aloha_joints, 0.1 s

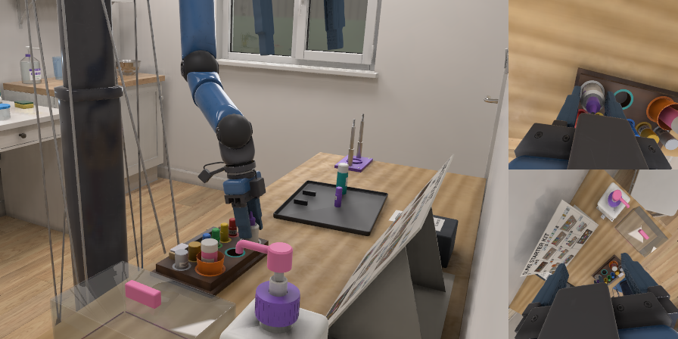R joints -11 60 58 0 -109 33, 732 -84 483, 15 3 -99, -36 -93 -8, 94. L joints -23 3 75 -9 -69 45, 458 92 60, 21 7 -98, 34 -94 0, 44. Torso joints 845. Base. Camera 1193 -606 517, -69 66 -30, 68 73 4
[-0.398, 0.052, 1.314, -0.157, -1.203, 0.790, 0.47, -0.199, 1.045, 1.012, 0.002, -1.903, 0.574, 1.00, 0.845, 0.000, 0.000, 0.000]

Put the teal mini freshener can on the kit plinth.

[-0.398, 0.029, 1.414, -0.153, -1.280, 0.777, 0.47, -0.199, 1.044, 1.013, 0.002, -1.904, 0.574, 1.00, 0.845, 0.000, 0.000, 0.000]
